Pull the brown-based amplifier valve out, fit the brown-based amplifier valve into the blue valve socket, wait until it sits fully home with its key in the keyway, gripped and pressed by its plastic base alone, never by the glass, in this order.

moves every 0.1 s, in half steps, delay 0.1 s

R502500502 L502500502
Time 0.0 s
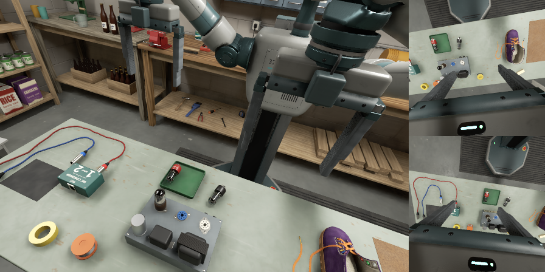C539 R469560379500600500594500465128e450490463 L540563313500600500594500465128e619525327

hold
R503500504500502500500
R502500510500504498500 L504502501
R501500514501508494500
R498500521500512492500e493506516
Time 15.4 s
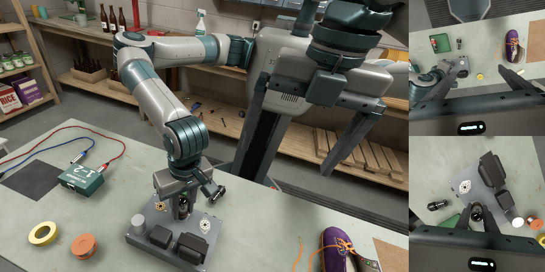C539 R496630322501600500413500451032e453550395 L540562313500600500594500465128e619525327

R500530502
R500534502
R500538502
R500538502
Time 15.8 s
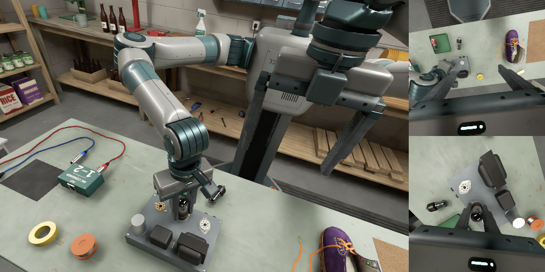C539 R496631322500600499413500451032e453551394 L540562313500600500594500465128e619525327

L500502500
hold
hold
hold
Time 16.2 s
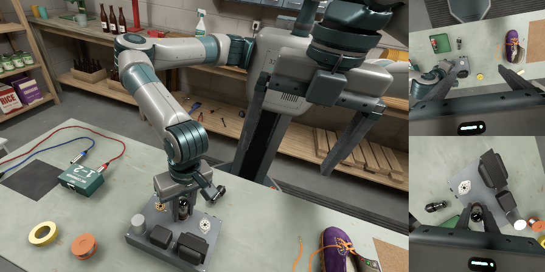C539 R496632322500600500413500450032e453552394 L540562313500600500594500465128e619525327

hold
R501520504
R501514504
R501506504
R501502504
R500498502
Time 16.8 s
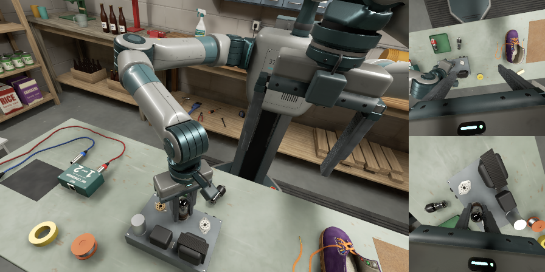C539 R496632322500600500413500450032e453551394 L540563313500600500594500465128e619525327

R500496502
hold
hold
R500498502
R500500502500500502518
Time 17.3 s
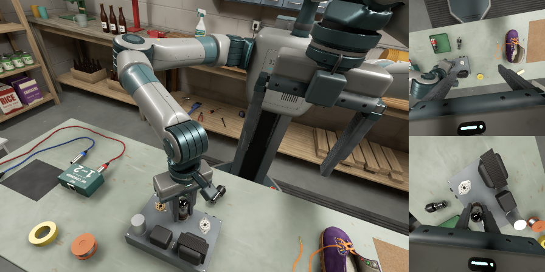C539 R496632322501600500413500450032e453551395 L540562313500600500594500465128e619525327

hold
hold
hold
R502500502
R503490504
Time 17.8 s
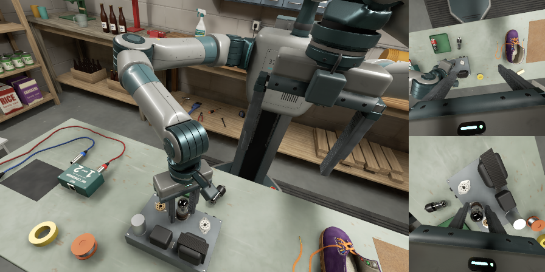C539 R495632322500600500413500450050e453551394 L540562313500600500594500465128e619525327

R503476504
R502452502
R502430502e506458501
R502408502
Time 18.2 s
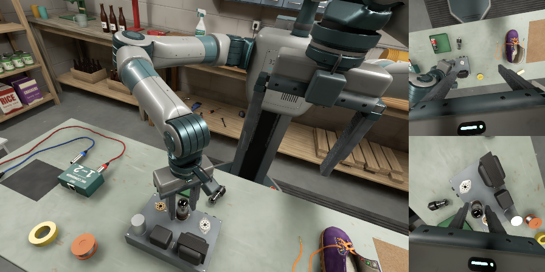C539 R496627322500600500413500450050e453549395 L540562313500600500594500465128e619525327

R501392504
R491388514
R477394529500500500540
R465412548
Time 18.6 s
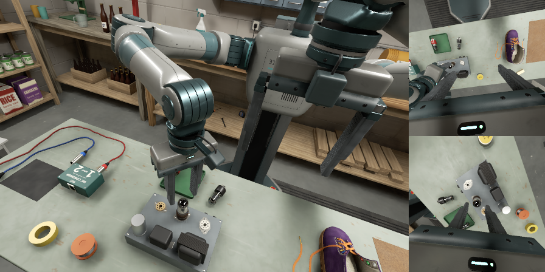C539 R495609323500600500413500450050e453540397 L540562313500600500594500465128e619525327

R455430558500500500540
R457452558502500500540
R463470549502500500537
R477484529
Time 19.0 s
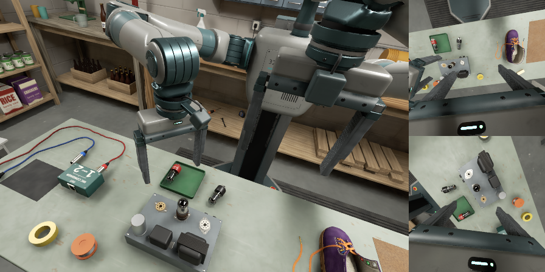C539 R487596333500600499413500450128e446534408 L540562313500600500594500465128e619525327

R491494516
hold
hold
hold
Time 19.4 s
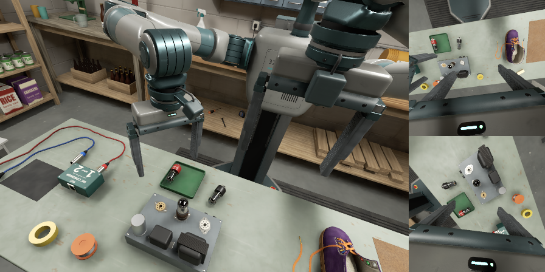C539 R485596335500600500413500450128e445533410 L540563313500600500594500465128e619525327

hold
hold
hold
hold
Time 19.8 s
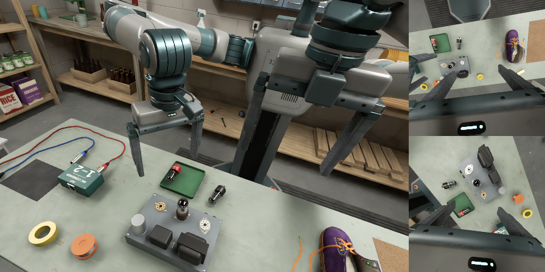C539 R485596335500600500413500450128e445533410 L540562313500600500594500465128e619525327

hold
hold
hold
hold
